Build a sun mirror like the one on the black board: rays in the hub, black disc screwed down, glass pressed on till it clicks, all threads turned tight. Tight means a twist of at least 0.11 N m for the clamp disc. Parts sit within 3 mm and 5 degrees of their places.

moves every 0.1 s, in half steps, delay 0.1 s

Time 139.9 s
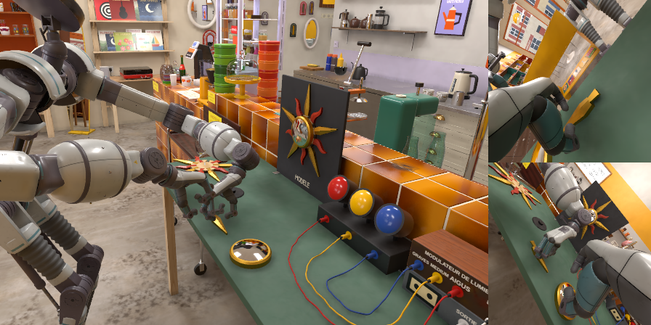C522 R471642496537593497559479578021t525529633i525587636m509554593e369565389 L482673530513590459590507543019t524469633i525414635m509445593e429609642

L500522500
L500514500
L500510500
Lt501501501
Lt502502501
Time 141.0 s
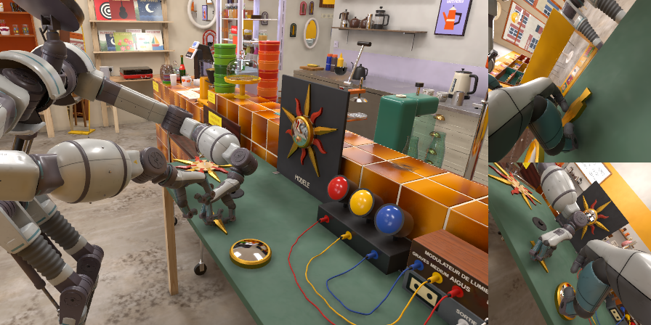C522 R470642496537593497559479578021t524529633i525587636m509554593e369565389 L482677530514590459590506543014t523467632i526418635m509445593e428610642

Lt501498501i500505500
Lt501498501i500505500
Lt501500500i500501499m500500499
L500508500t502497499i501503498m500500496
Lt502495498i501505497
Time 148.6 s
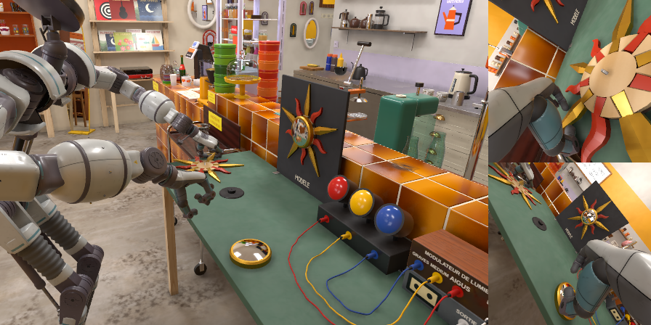C522 R471642496537593497559479578021t524529633i525587636m509554593e369565389 L462677697516590540402509518023t523473634i526412635m509446586e333581727

Lt501499500
hold
Lm500500501
L500494500
L500480500
L503462492500502500500
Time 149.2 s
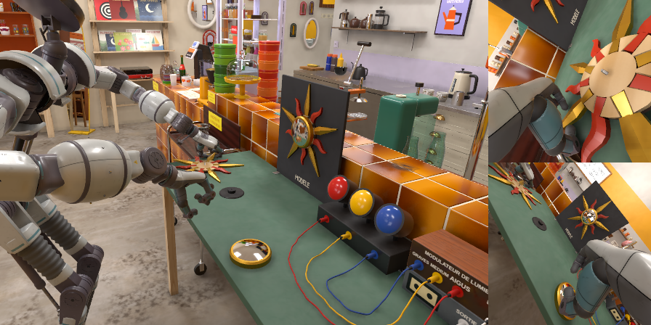C522 R471642496537593497559479578021t524529633i525587636m509554593e369565389 L462677697516590540402509518023t524472633i525411635m509446592e333581727

L507446479500506500500
L514448453500514500500
L522464424500524502500
L528480403500530502500
L533484397500534502500e541524491
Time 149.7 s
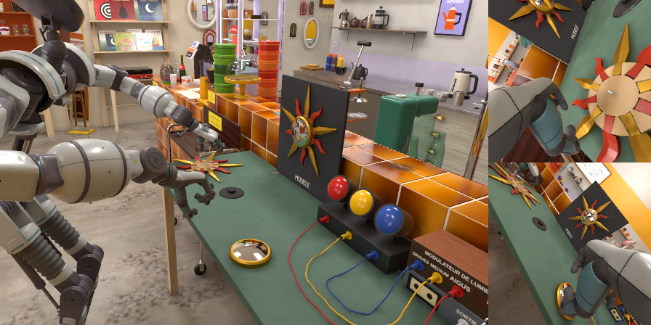C522 R470641496537593497559479578021t524529633i525587636m509554593e369565389 L465666688519590538404509528023t524472633i525411635m509446592e334579727

L533486397500534502500e548522490
L531488397500534502500
L529492395500534502500
L531494397500534500500
L533498397500532500500
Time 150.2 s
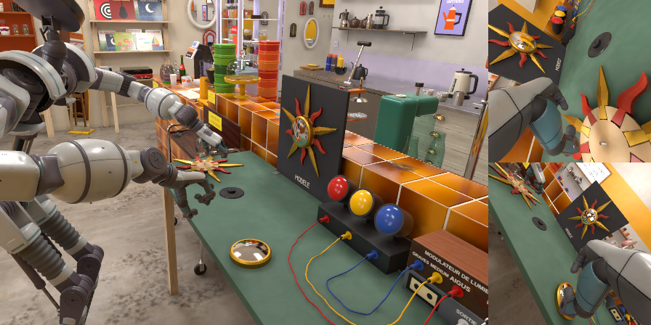C522 R471642496537593497559479578021t524529633i525587636m509554593e369565389 L474662660529590532417507555023t524472633i525412635m509446592e346587724

L533502397500532502500
L533504397500534502500e570522472
L531508397500534502500e572518471
L533510397500534502500
L531514397498534502500
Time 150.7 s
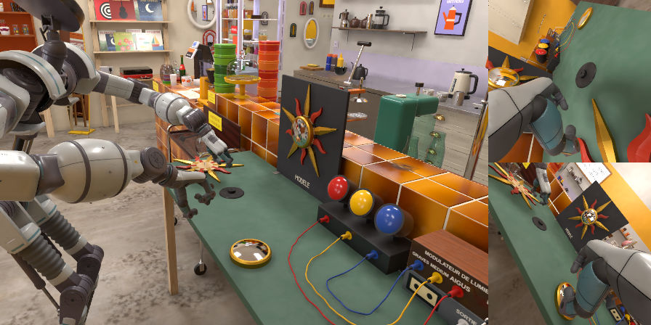C522 R471641496537593497559479578021t524529633i525587636m509554593e369565389 L483662633536590523437506578023t524472633i525412635m509446592e364594717

L530510405498530500500
L526512417500526500500
L521510432500522500500e552506470
L516506454500516500500
L510504471500510500500
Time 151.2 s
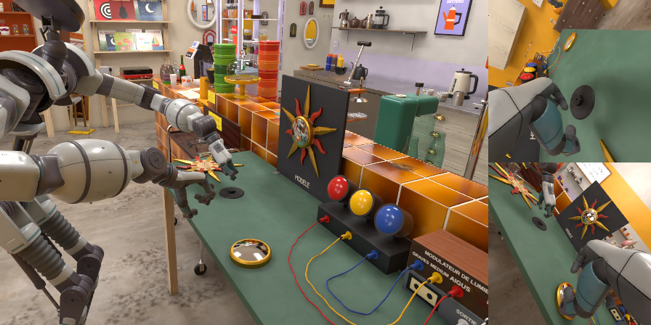C522 R471642496537593497559479578021t524529633i525587636m509554593e369565389 L490665609541590513459505591023t524472633i525411635m509446592e381599707

L504502482498506500500
L501500492
L500500498
hold
hold
hold
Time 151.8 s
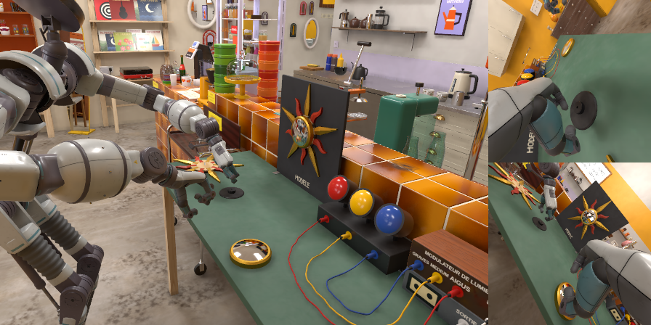C522 R471642496537593497559479578021t524529633i525587636m509554593e369565389 L491666604541590511464505593023t524472633i525412635m509446592e384599705

hold
L501506488
L503514476
L505526462502502502500
L505534458
L503536472
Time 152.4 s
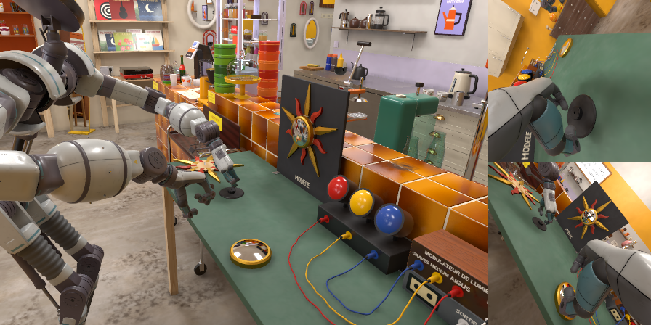C522 R471642496537593497559479578021t524529633i525587636m509554593e369565389 L492670599541591511465505593023t524472633i525412635m509446592e387602702

L501532490
L500522500
L498514500
hold
hold
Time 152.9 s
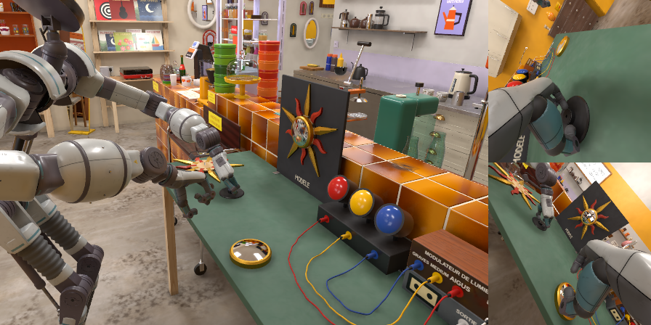C522 R471641496537593497559479578021t524529633i525587636m509554593e369565389 L492676596541591511465504593023t524472633i525412635m509446592e388606699

hold
L500504500
Lt501499500i500502500
Lt501495500i501505500
hold
Li500505500
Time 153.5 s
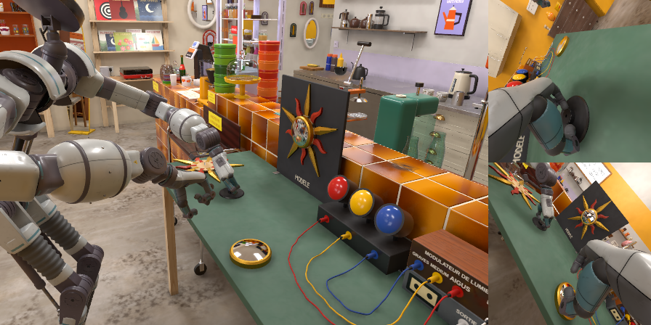C522 R471642496537593497559479578021t524529633i525587636m509554593e369565389 L492676596541591511465504593019t524470633i525414635m509446592e388606699

Li500499500
Li500499500
Lt500498500
Lt500498501
Lt500497501
Lt500499500i500503500
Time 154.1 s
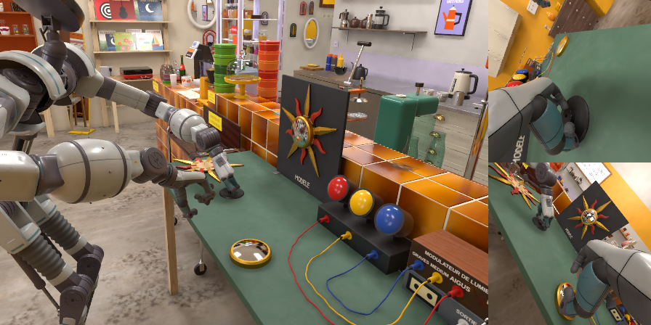C522 R470641496537593497559479578021t524529633i525587636m509554593e369565389 L492676596541591511465504593015t524465633i525414635m509446592e388606699

Lt501496498i501507498m500500497
Lt501493497i501510496m500501496
L500502500i501509497
L500490500t501492498i501508498m500500496
L500474502m500500496
L495454509t501496499i501505499m500500496
L487444523t500498499i500503499m500500496
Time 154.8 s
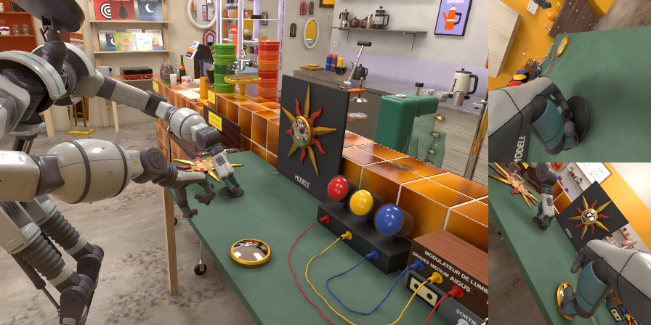C522 R471642496537593497559479578021t524529633i525587636m509554593e369565389 L492674596541591511465504593013t524464632i526416635m509446587e388606699

L473452551t500497499i501504499m500500496e464456544
L460468578t500496498i501505498m500500496e443452555
L454478593t500494498i501506498m500499497e428452560
L452484593t500493498i501507497m500499498e425454555
L452486593t500492498i501508497m500498498e423452551
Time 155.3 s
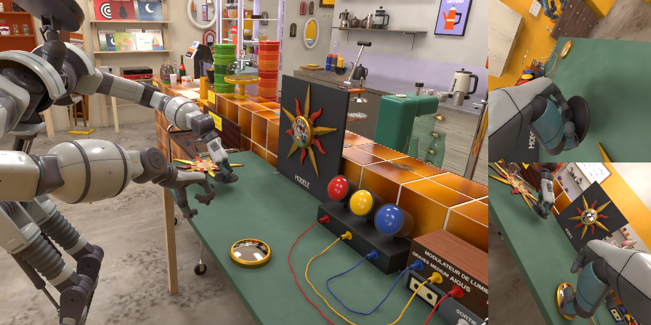C522 R471642496537593497559479578021t524529633i525587636m509554593e369565389 L485663611541591511465505593013t524465632i526416635m509446581e377595711

L452490593t501492498e422452547
L452496593t501491497i501509497
L452500593
L452504593
L452508593
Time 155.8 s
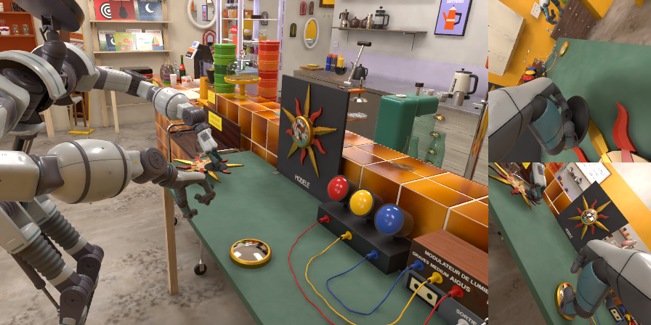C522 R471642496537593498559479578021t524529633i525587636m509554593e368565389 L472661636541591511465505593013t524464632i526416635m509444579e356583722

L452512591
L453514589
L460512578
L468512565
L481514542500502500500
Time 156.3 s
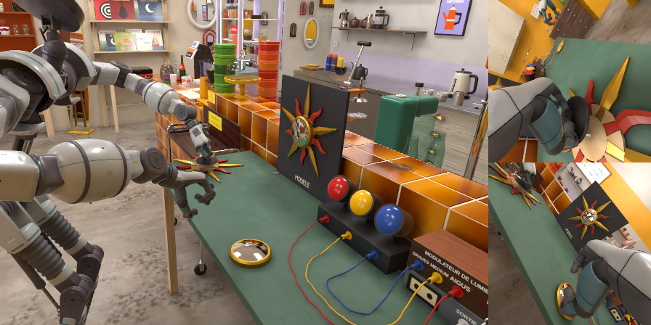C522 R471641496537593497559479578021t524529633i525587636m509554593e369565389 L460664659541591511464505593013t524464632i526416635m509444579e338574728

L489518523t501495499i501506498
L495516507t500497500i500504499
L500510502
L500506500t500497499
hold
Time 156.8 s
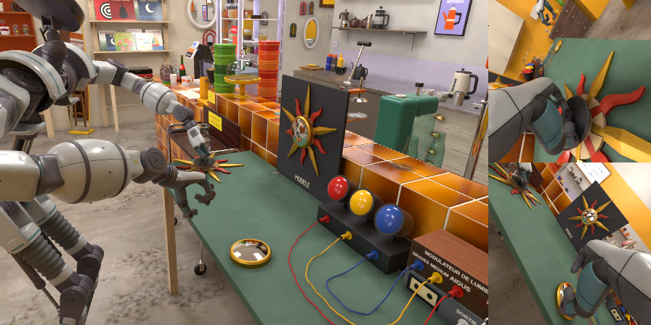C522 R471642496537593497559479578021t524529633i525587636m509554593e369565389 L457668665541591511465505594014t524465633i525416635m509444579e334572728

hold
hold
hold
L502500500
L503504504502498502500
L503508506
